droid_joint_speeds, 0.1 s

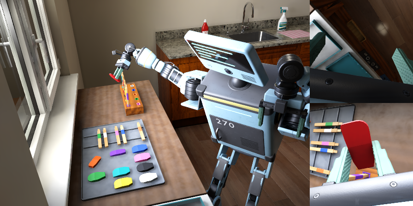R joints 128 127 -64 58 -72 96 -38, 74 -826 240, 73 -5 -68, -31 -91 -27, 35. L joints 156 49 -82 108 -50 116 -109, 354 238 385, 0 0 -100, 0 100 0, 110. Torso joints 413. Base. Camera 1191 403 903, -68 -56 -47, -61 79 -6

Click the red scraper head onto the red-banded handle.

[0.01, 0.09, 0.41, -0.69, 0.02, -0.36, -0.64, 1.00, 0.00, 0.00, 0.00, 0.00, 0.00, 0.00, 0.00, 0.00, 0.000, 0.000, 0.000, 0.00]
